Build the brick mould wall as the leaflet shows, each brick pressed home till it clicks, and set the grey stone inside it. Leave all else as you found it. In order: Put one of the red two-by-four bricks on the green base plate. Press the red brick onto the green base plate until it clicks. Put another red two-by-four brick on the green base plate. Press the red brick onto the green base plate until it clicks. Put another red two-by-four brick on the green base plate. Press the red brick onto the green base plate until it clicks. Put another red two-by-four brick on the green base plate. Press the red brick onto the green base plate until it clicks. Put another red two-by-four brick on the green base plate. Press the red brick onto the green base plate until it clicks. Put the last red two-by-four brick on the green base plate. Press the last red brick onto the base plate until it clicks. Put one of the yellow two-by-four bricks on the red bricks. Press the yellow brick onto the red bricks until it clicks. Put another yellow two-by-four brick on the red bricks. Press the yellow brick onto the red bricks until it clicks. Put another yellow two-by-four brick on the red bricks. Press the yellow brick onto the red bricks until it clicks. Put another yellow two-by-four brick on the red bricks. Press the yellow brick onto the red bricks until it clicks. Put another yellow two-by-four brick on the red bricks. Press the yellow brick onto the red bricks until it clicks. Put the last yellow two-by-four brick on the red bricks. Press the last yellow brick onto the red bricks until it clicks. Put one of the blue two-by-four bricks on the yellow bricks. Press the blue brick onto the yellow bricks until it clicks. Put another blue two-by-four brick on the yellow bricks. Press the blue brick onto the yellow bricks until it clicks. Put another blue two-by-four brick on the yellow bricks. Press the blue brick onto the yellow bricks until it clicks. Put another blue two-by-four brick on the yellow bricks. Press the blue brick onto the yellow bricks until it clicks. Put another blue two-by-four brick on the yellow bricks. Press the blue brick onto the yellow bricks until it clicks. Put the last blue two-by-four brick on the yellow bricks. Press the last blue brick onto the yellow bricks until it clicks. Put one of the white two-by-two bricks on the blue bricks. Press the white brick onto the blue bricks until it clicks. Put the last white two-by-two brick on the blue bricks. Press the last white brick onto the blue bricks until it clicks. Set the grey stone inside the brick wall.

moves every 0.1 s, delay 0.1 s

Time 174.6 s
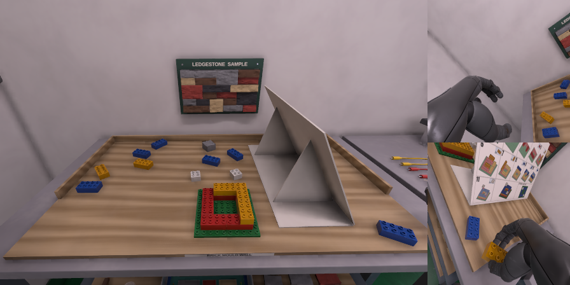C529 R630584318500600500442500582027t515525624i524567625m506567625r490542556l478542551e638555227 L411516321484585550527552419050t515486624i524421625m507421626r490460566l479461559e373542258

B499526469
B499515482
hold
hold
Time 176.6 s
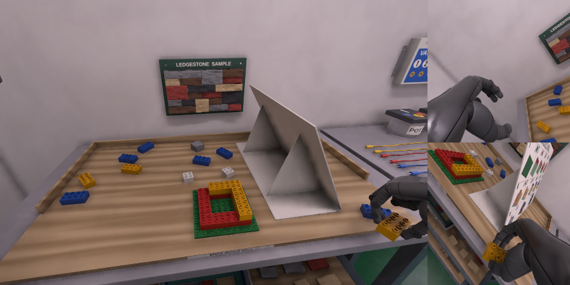C529 R588583312500600500455500589027t515525624i524567625m506567625r490542556l478542551e637555226 L411516321484585550527552419050t515486624i524421625m507421626r490460566l479461559e372542258

R438497509500509500500e488481547
R438498511500508501500e481480554
R439498513500508501500e474479556
R439498513500509501500e468478558
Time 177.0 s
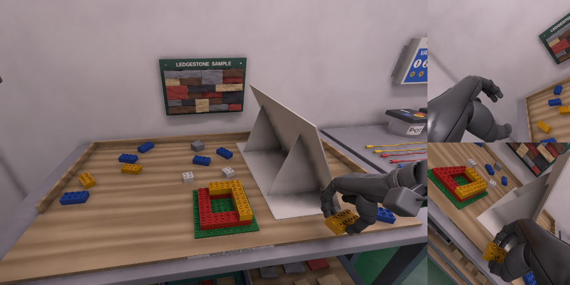C529 R563582315501600500465500594027t515525624i524567625m506567625r490542556l478542551e632548245 L411516321484585550527552419050t515486624i524421625m507421626r490460566l479461559e372542258

R439497513500509501500e462478557
R440498513500508500500
R440498513500508500500
R439498512500507501500
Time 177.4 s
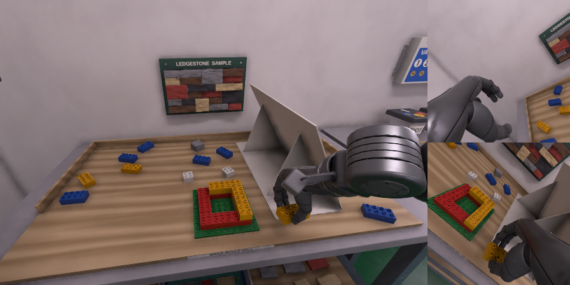C529 R538581321500600500477500597027t515525624i524567625m506567625r490542556l478542551e617539268 L411516321484585550527552419050t515486624i524421625m507421626r490460566l479461559e372542257

R438498512500507501500e443485541
R441500512501506500500e441488535
R454504509501504500500e452494525
R469508506500503500500e469500516
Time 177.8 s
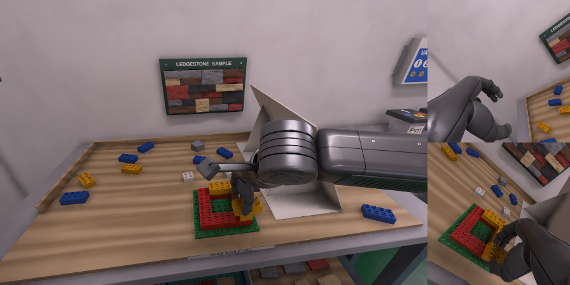C529 R514581327500600500486500599027t515525624i524567625m506567625r490542556l478542551e595534285 L411516321484585550527552419050t515486624i524421625m507421626r490460566l479461559e372542257

R486506503
hold
R501499499501500501500
hold
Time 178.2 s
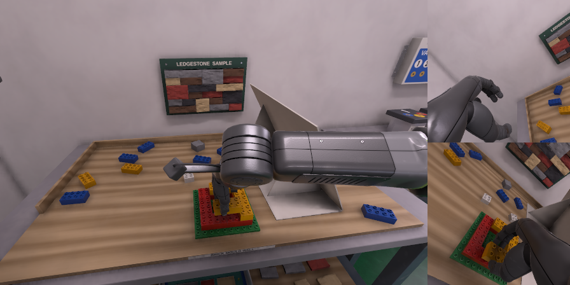C529 R505584328501600500489501599027t515525624i524567625m506567625r490542556l478542551e586533289 L412516321484585550527552419050t515486624i524421625m507421626r490460566l479461559e373542257

hold
R499509499
R499518500501500501500
R500518500
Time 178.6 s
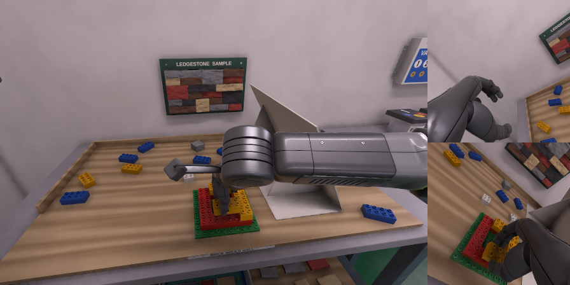C529 R505585329500600500489500599027t515525624i524567625m506567625r490542556l478542551e587534289 L411516321484585550527552419050t515486624i524421625m507421626r490460566l479461559e372542257

R502510500
R502505499
R502503499
R502501499
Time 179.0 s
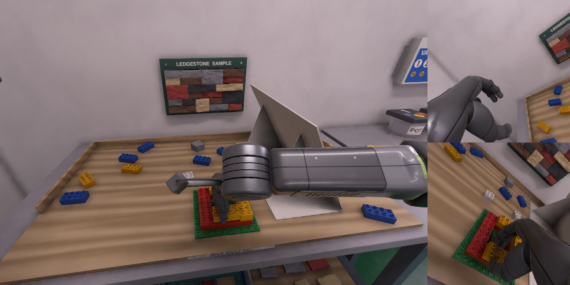C529 R505591329499600501489499599027t515525624i524567625m506567625r490542556l478542551e587538290 L411516321484585550527552419050t515486624i524421625m507421626r490460566l479461559e372542257

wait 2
Rt500511497i500494498m500494498r500501500
R501499499t500504499i500498499m500498499
Rt500499500i500501500m500501500r500499500
R501497499t500499500i500502500m500502500r500499500
R501491499t500498500i500502500m500502500
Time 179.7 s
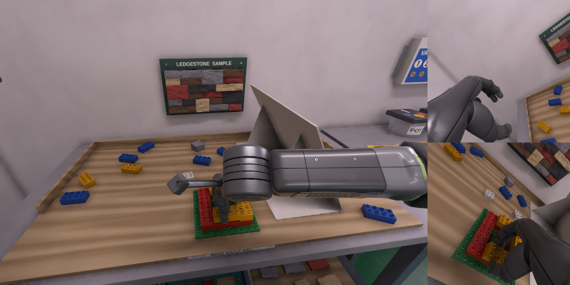C529 R505591329499600501489499599030t515523624i524568625m506568625r490542556l478542551e587538290 L412516321484585550527552419050t515486624i524421625m507421626r490460566l479461559e373542257

R501485499500500500500t500498500i500502500m500502500
R502481497496499499500t500495500i500506500m500506500r500500501l500499501
R504483493492498499500t500492500i500510500m500510500r500499504e499490497
R508490483492498499500r500501505l500499504e506490494
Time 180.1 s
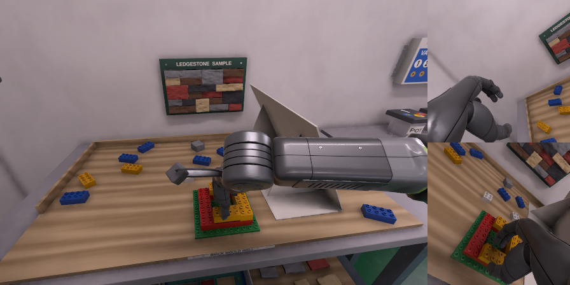C529 R506586328500600497488503599038t515520624i524572625m506573625r490541556l478541551e587536290 L411516321484585550527552419050t515486624i524421625m507421626r490460566l479461559e372542257

R512498475494499499500r500499506l501499503e511497494
R510508480l501499506e509503497
R506517490r500498504
R502521499r500500502l500499504
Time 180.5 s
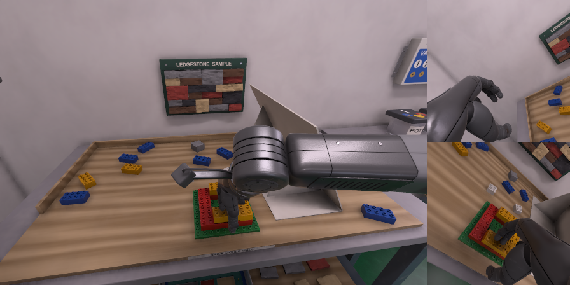C529 R509586321501600491487510599050t515514624i524579625m506580625r490540563l479540556e590534288 L411516321484585550527552419050t515486624i524421625m507421626r490460566l479461559e372542258

R501522499m500500501r500500502l500500502
R501521498i500502501
Ri500504501m500503503r500500501
hold
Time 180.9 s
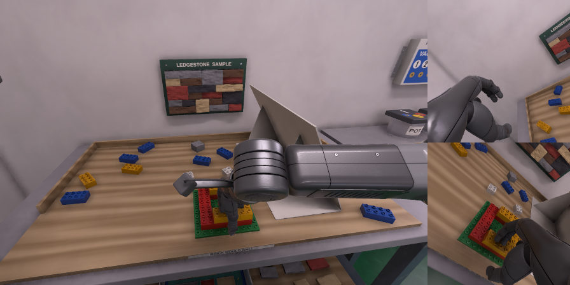C529 R509589322500600495487505599047t515514624i524576624m506577623r490540565l478539559e591536289 L411516321484585550527552419050t515486624i524421625m507421626r490460566l479461559e372542258

Ri500505501m501504504
Ri500506502
R502508497i501507502m501505505 L503504507499501500500
R502489497i501508502m501506505 L505514516498502499500
R508477498496501499500m501505504e504486493 L508526527496504499500
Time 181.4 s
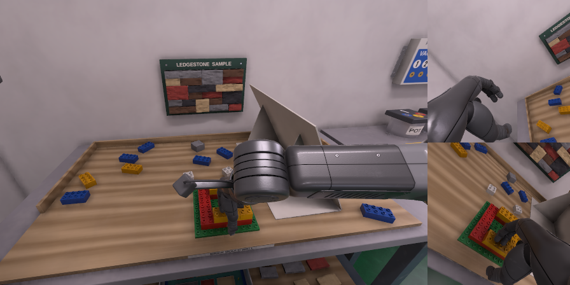C529 R509588322500600495487505599049t515514624i523578626m506578624r490540566l478539559e591536289 L412517322484585550527552419050t515486624i524421625m507421626r490460566l479461559e372542258

R518471498502503501500i500501499 L510534534494506498500
R531469495507507501500i500497499m500498498 L512538536492507498500
R541468492512510501500i500496499m500496497 L513539537491508498500
R546465492515513500500 L513540539490509498500
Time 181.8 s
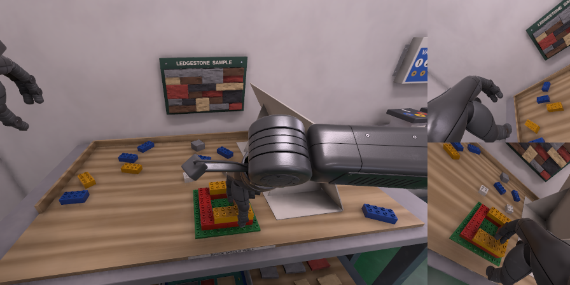C529 R515579320500600496492504600053t515514624i524582626m507582628r490540566l478539559e596531283 L415530334490590543522544413051t515486624i524421625m507421626r490460566l479461559e373547260

R545466493517514500500 L512540539490510498500e506510513
R543466493517515499500 L511540540490510499500e509508516
R543467493518515498500 L510540540489510499500
R543467493517515496500 L512540539489510499500
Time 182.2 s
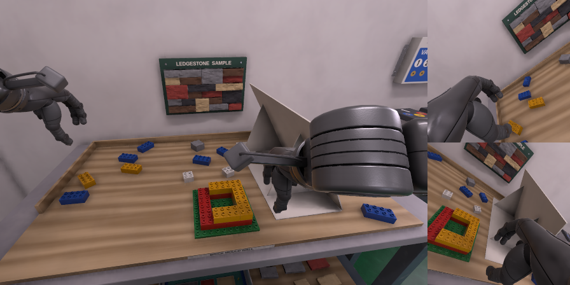C529 R533565318501598519510481598050t515514624i524579625m507579625r490540566l478539559e608527272 L420547350496595530510531405051t515486624i524421625m507421626r490460566l479461559e376551266

R544467493517515495500e517491474 L512542539489510500500
R544466493516514495500e518493473 L512541539490510500500
R546465493515513495500e518497472 L512541540490509500500
R547463494511510496500e522504470 L512540539491508501500
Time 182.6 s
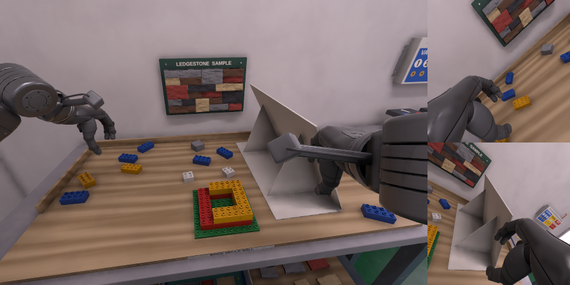C529 R551551317513591541528457586050t515514624i524579625m507579625r490540566l478539559e615523261 L425564365500599515497515401051t515486624i524421625m507421626r490460566l479461559e383555276

R549463495506506498500e525511466 L513541538492508501500
R551461495502502499500e526516463 L511538533494507501500
R552460494e523517464 L508532523496505501500
R552460494e519517468 L504521512498502501500
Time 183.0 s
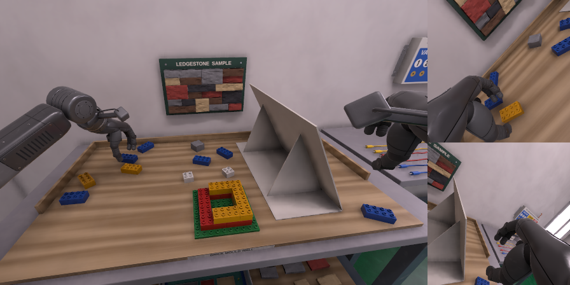C529 R570536315520585548534448578050t515514624i524579625m507579625r490540566l478539559e625527247 L429581380501600502486502401051t515486624i524421625m507421626r490460566l479461559e394559287

R551460494e514515473 L501509504
R545465495e509511480
R536471496
R523481498
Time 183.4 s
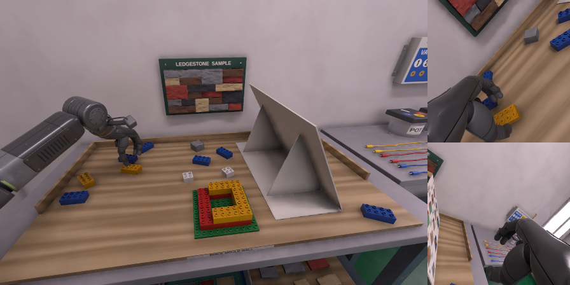C529 R591521313520586548534448579050t515514624i524579625m507579625r490540566l478539559e631533235 L430587384500600500484500401051t515486624i524421625m507421626r490460566l479461559e398560290

R510491498
hold
hold
R499499499
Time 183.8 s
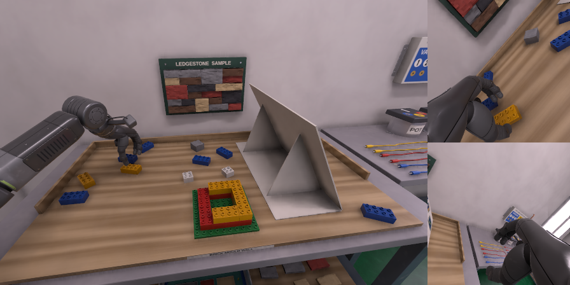C529 R597516312520585548533448579050t515514624i524579625m507579625r490540566l478539559e632534234 L430587384500600500484500401051t515486624i524421625m507421626r490460566l479461559e397560290

hold
hold
L500499500
R499500499
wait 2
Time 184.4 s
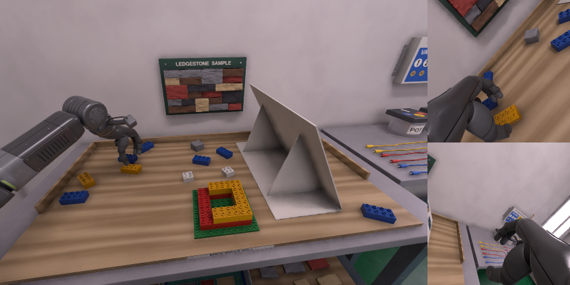C529 R597516312520585548534448578050t515514624i524579625m507579625r490540566l478539559e632534234 L430587384500600500484500401051t515486624i524421625m507421626r490460566l479461559e398560290

R500499499
hold
L500501499500501500500t500497500i500503500m500503500
L501510499500502500500t500495500i500505500m500506500
L502521499500503500500i500505500
L501525499t500496500i500505500m500506500
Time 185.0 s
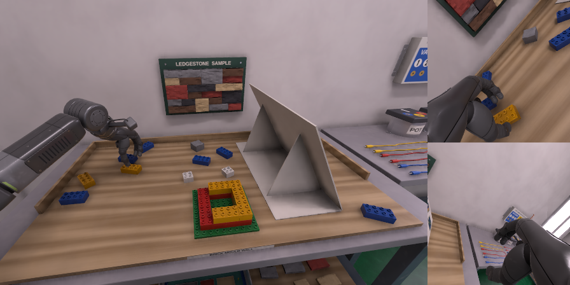C529 R597517313520585548534448578050t515514624i524579625m507579625r490540566l478539559e632534234 L431589384500600500482500402044t515483624i524424625m507425626r490460566l479461559e398561290

L499523500t500496500i500505500m500506500
L499514499t500496500i500505500m500506500
L499506499t500496500i500505500m500506500
Lt500496500i500505500m500506500
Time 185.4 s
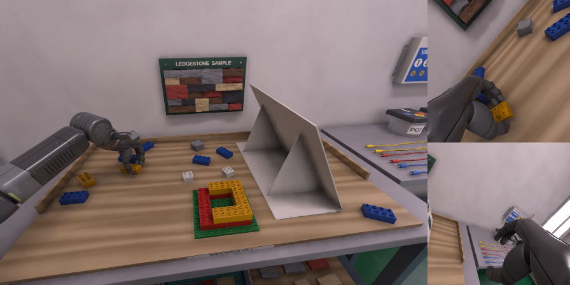C529 R597517313520585548534448578050t515514624i524579625m507579625r490540566l478539559e632534233 L431598384500600500481500402032t515479624i524430625m507432626r490460566l479461559e397565289

L500500499t500495500i500505500m500503500
Lt500500499i500505500m500500499
L500497499t500496499i500501500m499503499
L500485499t501490498i499503499m499506498r500500498l500500499
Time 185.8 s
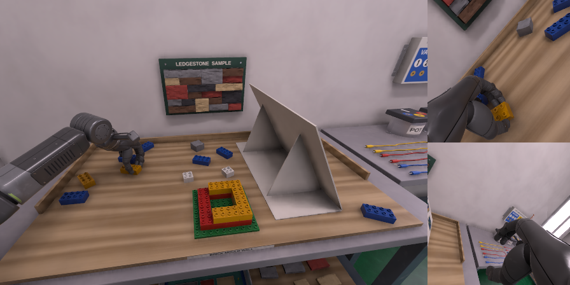C529 R597517313520585548534448578050t515514624i524579625m507579625r490540566l478539559e632534234 L431598384500600500481500402029t515478624i524435626m507434626r490460566l479461559e397566289

L502470498500501500500t502483497i499505498m499509497r500500497l500500497e503484503
L514461490500506500500t502482496i499507498m500509497e502481502
L527464480500512500500t501483496r500500497
L538477473500519500500i499508498m500509497r500500497l501499498
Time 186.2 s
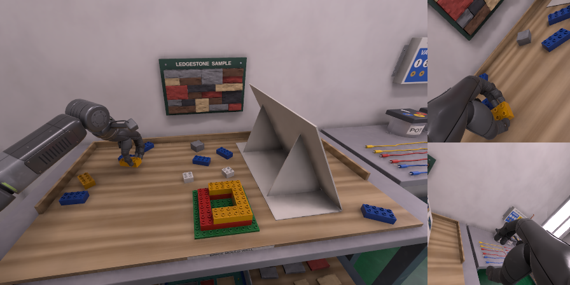C529 R597517313520585548534448578050t515514624i524579625m507579625r490540566l478539559e632534234 L435587382500600500476500403027t515476624i524434625m506435626r490460563l479460557e398561290

L541488471500523500500l501499498
L542495471500525499500r500500497l501499498
L541497472500525499500l500500498
L541497472499526500500r500499497l500500498
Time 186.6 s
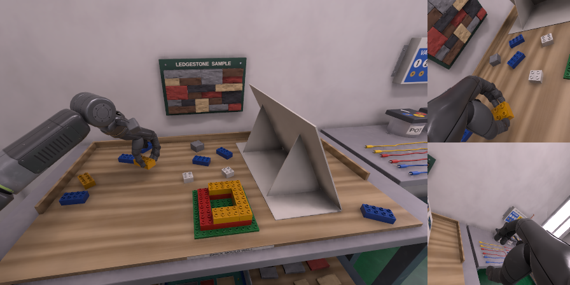C529 R597517313520585548534448578050t515514624i524579625m507579625r490540566l478539559e632534234 L451582371500600500447500415027t515476624i524434625m506435626r490460560l479459554e397561290

L540498472499527500500e508501505
L540497472500527499500r500499498l500499498
L539497472500527499500
L540498472500526500500
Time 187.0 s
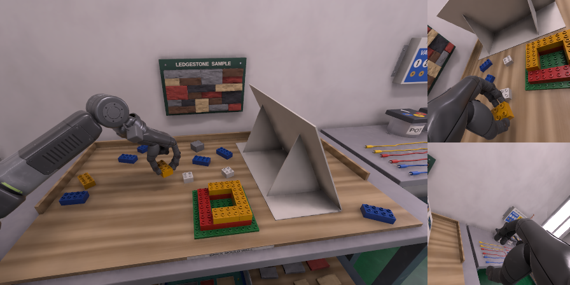C529 R597517313520585548534448578050t515514624i524579625m507579625r490540566l478539559e632534234 L467582360500600500419500441027t515476624i524434625m506435626r490459557l479459552e400562291

L541498472500526500500r499499499
L543498471500525500500
L543500470499523500500
L534504475499517500500t500483496r500498499
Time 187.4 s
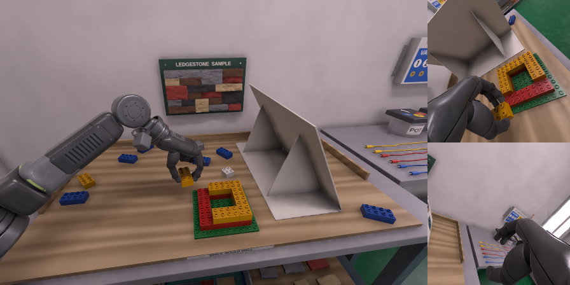C529 R597517313520585548534448578050t515514624i524579625m507579625r490540566l478539559e632534234 L484581348500600500404500473027t515476624i524434625m506435626r490458557l478458551e407563296

L524507482500512499500
L511506491500506499500
hold
L499499499
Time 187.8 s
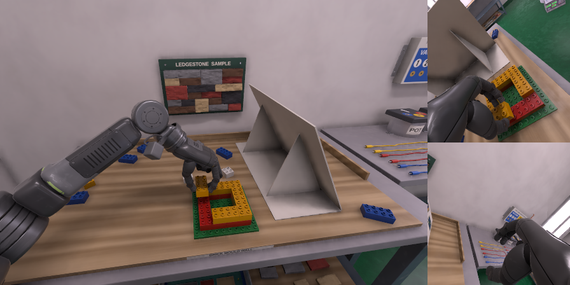C529 R597517313520585548534448578050t515514624i524579625m507579625r490540566l478539559e632534234 L493584342500600500401500488027t515476624i524435625m507435626r490457556l478458551e413566298

hold
hold
L500509500501500499500e497502499
L500517501
L500518501501500499500
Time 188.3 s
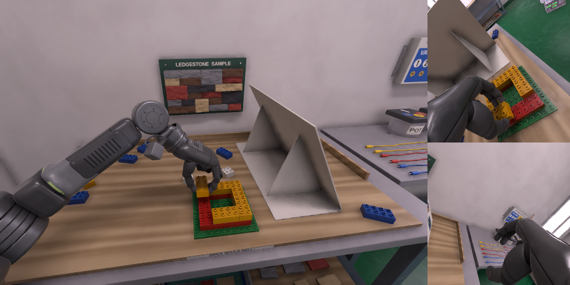C529 R597517313520585548534448578050t515514624i524579625m507579625r490540566l478539559e632534234 L493584342500600500401500487027t515476624i524435625m507435626r490457556l478458551e413566298

L500510501
L500505500
L501503499
hold
